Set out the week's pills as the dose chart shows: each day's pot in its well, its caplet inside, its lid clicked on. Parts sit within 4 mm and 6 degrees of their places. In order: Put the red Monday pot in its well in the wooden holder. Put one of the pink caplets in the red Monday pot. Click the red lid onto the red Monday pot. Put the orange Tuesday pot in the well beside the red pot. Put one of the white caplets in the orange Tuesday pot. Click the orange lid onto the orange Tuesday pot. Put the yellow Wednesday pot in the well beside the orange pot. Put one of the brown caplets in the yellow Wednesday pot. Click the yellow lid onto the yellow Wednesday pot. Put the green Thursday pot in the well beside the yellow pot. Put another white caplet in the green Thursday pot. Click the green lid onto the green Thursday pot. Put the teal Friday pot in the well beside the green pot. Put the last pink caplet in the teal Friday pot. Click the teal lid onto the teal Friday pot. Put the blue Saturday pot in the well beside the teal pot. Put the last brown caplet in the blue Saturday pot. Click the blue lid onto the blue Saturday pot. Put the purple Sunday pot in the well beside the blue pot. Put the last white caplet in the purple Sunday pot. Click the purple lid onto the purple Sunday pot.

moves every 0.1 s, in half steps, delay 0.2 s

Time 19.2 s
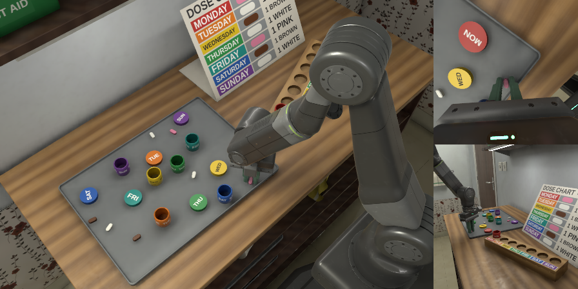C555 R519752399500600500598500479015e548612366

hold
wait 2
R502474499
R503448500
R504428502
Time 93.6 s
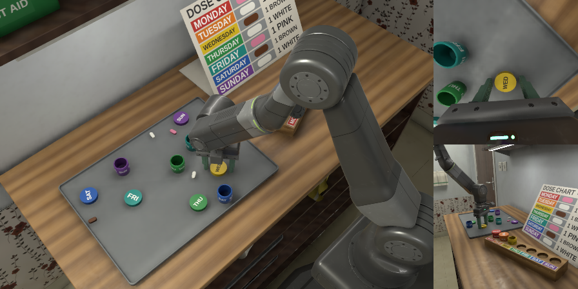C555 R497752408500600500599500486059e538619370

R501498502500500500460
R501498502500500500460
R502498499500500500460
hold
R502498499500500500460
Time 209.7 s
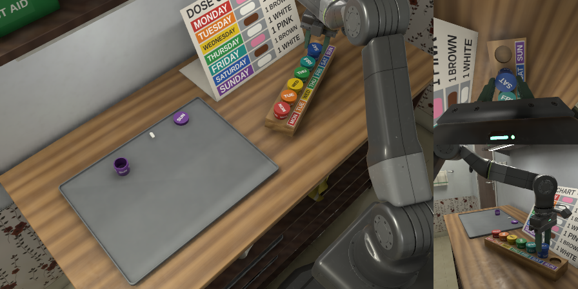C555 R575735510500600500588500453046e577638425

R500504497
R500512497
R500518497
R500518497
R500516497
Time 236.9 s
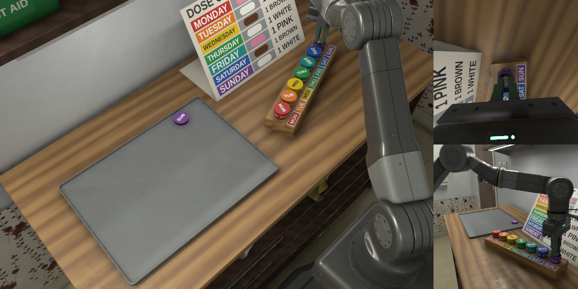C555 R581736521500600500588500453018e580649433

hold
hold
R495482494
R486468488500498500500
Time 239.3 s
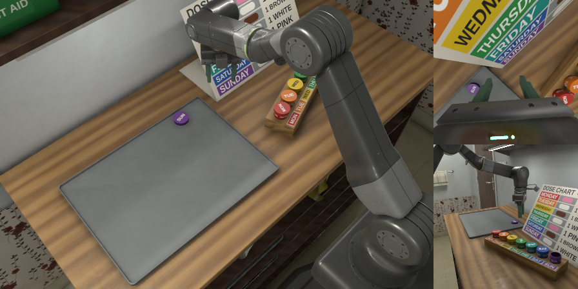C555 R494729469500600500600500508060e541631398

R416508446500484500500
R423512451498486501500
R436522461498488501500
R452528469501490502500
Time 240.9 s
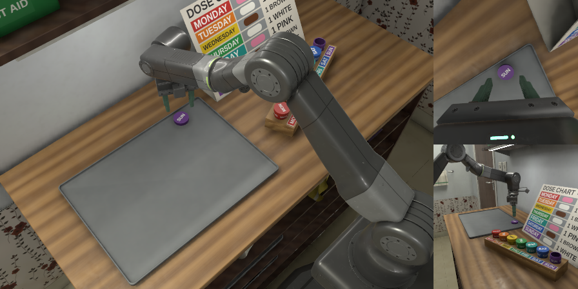C555 R469738453500600500597500524060e527639392

hold
R502520499
R502542499
R500552497
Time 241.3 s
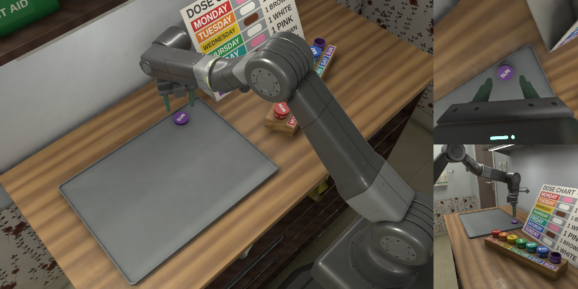C555 R469739453500600500597500524060e526640392

R502546499
R502538499
R502526499
R502514499
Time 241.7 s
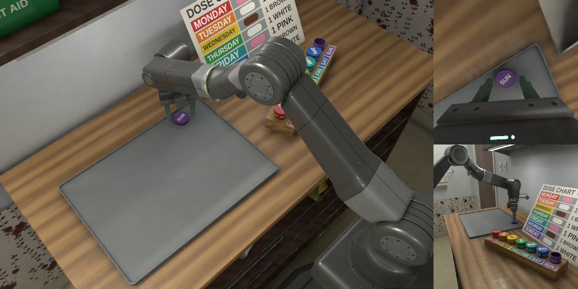C555 R469750453500600500597500524060e524644394

hold
hold
R502498499500500500460
R502498499500500500460
R502498499500500500460
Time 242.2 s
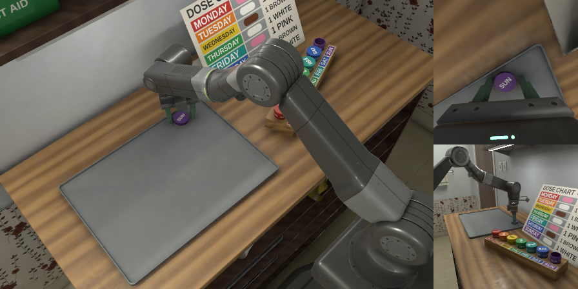C555 R469752453500600500597500524060e523645394

R503498500500500500460
R503498500500500500490
R502498499500500500490
R502498499500500500490
hold
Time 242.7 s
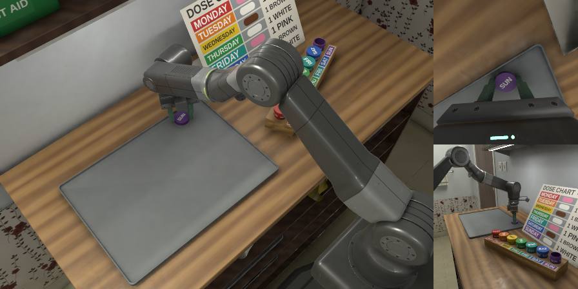C555 R469752453500600500597500524046e523645394

hold
hold
R502498499
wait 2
R502474499
R503446500
R506426501
R511424504
R527430514500504500500
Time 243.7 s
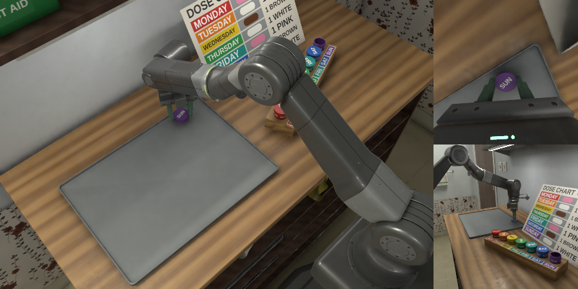C555 R469744453500600500597500524046e526641393

R545444528500508500500
R568462541500512500500
R585476550500516500500
R596486557500518500500
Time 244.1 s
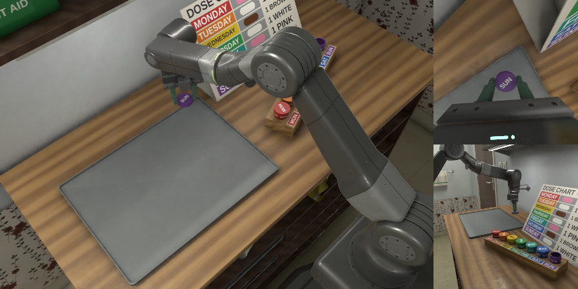C555 R478730459500600500598500519046e533635393

R600494558499518498500
R600498558499518498500
R600500558500518500500
R600500558502520499500
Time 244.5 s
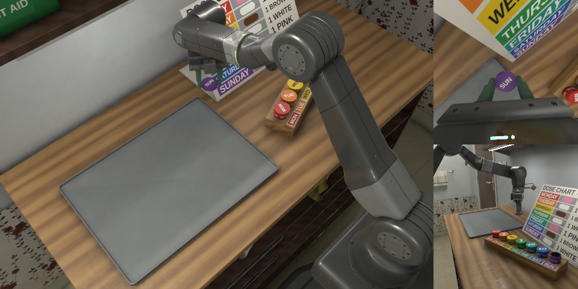C555 R499729471500600499600500505046e543631400

R600498558502520499500
R600498558500518500500
R600498558500518500500
R599500557502518499500
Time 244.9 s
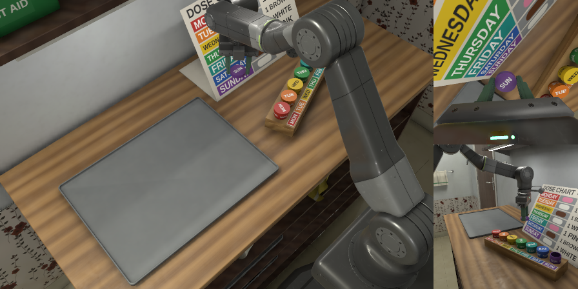C555 R517729483500600500600500493046e553631407

R599498557502518499500
R598498560500518500500
R600498558500518500500
R599498557502518499500
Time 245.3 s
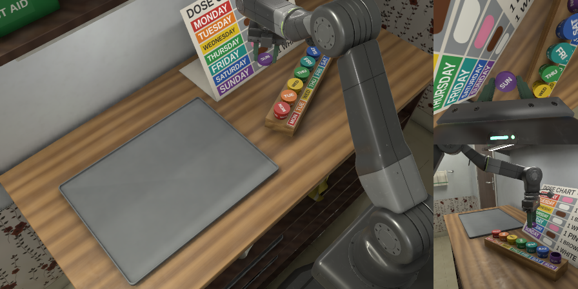C555 R541729497500600500598500478046e562633415

R599498557502520499500
R597498558500520500500
R595500555500518500500
R585502550502516499500
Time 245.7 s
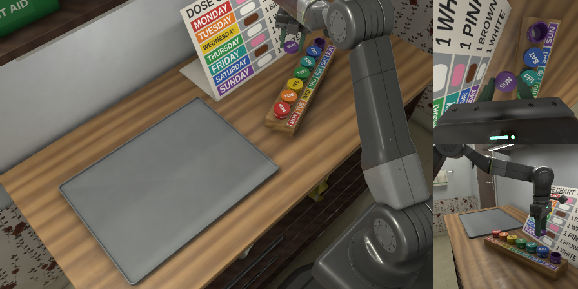C555 R560729509500600500594500466046e572639423

R575504543502514499500
R556510532502510499500
R539516520500506500500
R520520509500504500500
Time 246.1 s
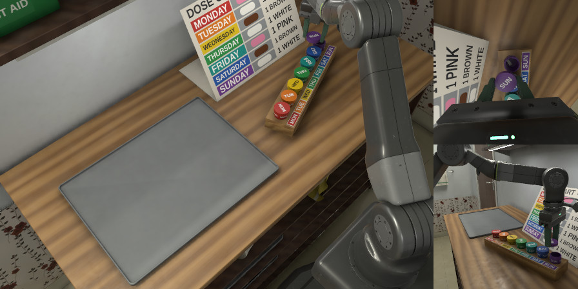C555 R579731520500600500589500455046e579646431

R507520502
R499510498
hold
R500498497
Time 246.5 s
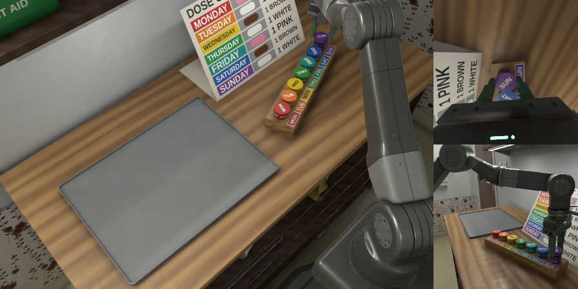C555 R581735522500600499588500453046e580649433

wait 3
R499498496
R498498494
hold
hold
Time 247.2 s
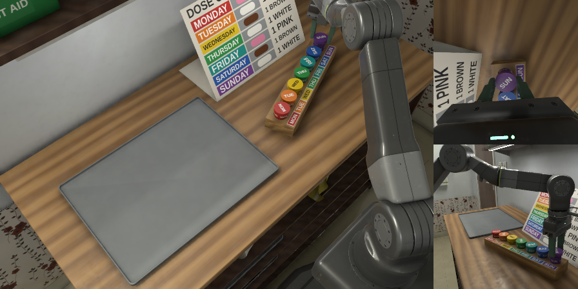C555 R581735521500600500588500453046e580649433

hold
R499504498
R499512498
R499518498
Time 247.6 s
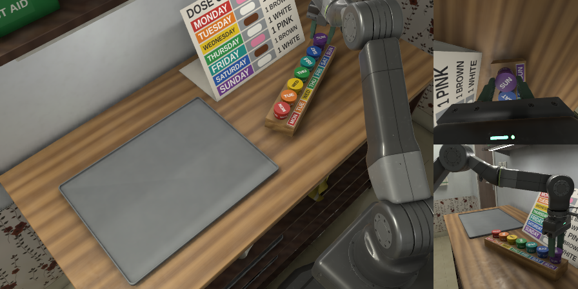C555 R581735521500600500588500453046e580649433

R500518497
R500516497
R500516497
hold
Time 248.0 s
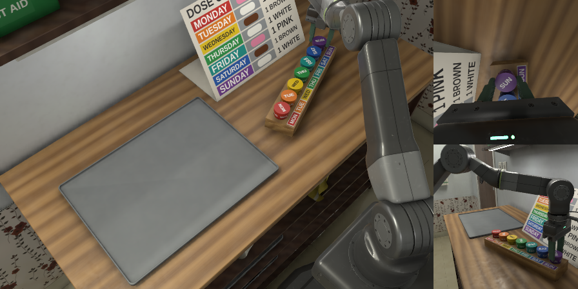C555 R581738522500600500588500453046e580650433

R499514496500500500500
R499508496
R499500496
R498494497
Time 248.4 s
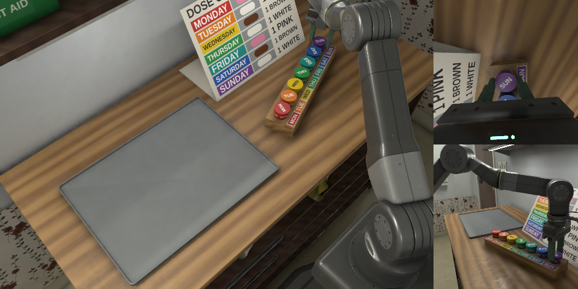C555 R581738522500600500588500453046e580650433

R498490497
hold
hold
hold
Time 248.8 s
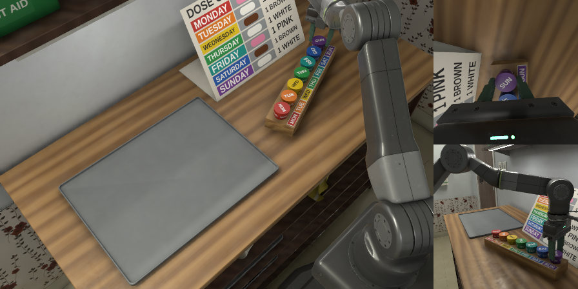C555 R581737521500600500588500453046e580650433

hold
R500502497
R500506497500500500512
hold
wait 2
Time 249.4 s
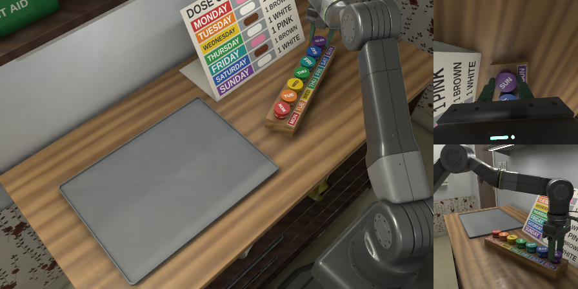C555 R581738521500600500588500453046e580650433

hold
hold
R500478497
R502456496
R505440491
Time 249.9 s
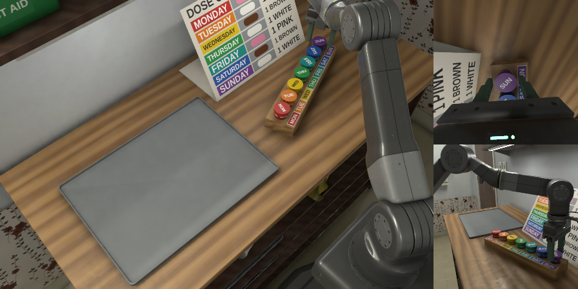C555 R581738521500600500588500453058e580650433

R512436483
R523442471
R535452460
R544462450
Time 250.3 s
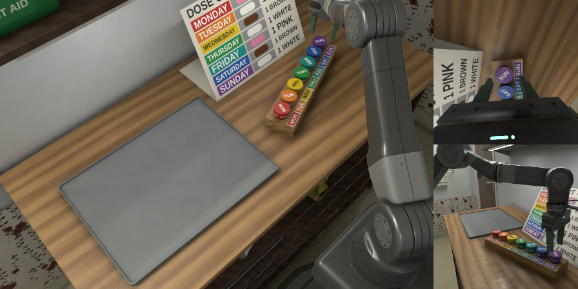C555 R583726519500600500588500453058e582642428

R549470443500500500522
R546478446
R538482455
R528486468
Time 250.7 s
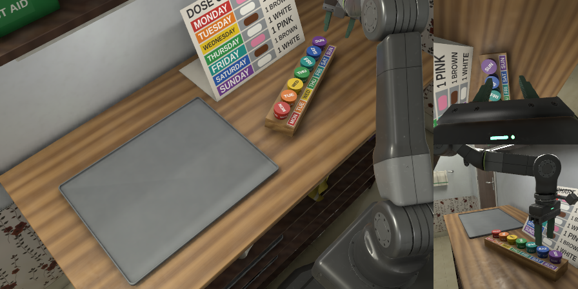C555 R592719509500600500588500453058e587631419

R517490476
R507494487
hold
hold
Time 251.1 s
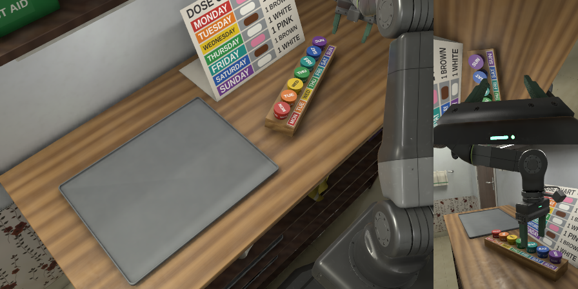C555 R597717503500600500588500453080e589627416

hold
R500498497
hold
hold
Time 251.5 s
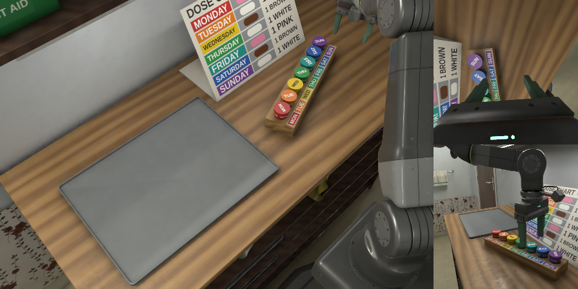C555 R597717503500600500588500453080e589627416

hold
hold
hold
hold
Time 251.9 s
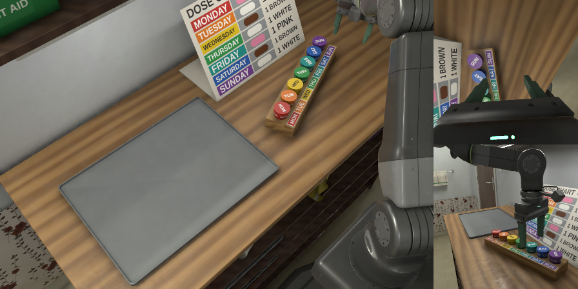C555 R597717503500600500588500453080e589627416

done
